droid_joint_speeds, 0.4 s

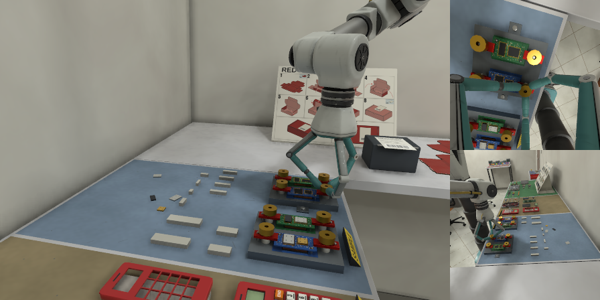R joints 20 79 -57 132 -125 73 72, 226 -299 10, -1 -4 -100, -96 29 -1, 19, tips 0 -14 166, 15 7 166, -14 9 166. Torso joints 493. Base. Camera 308 315 298, 21 -93 -30, -97 -22 2

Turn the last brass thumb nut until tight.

[0.08, 0.01, -0.09, 0.00, 0.01, -0.02, 1.09, 0.97, 0.000, 0.006, -0.004, -0.013, 0.002, -0.007, 0.005, -0.010, -0.007, 0.000, 0.000, 0.000, 0.000]
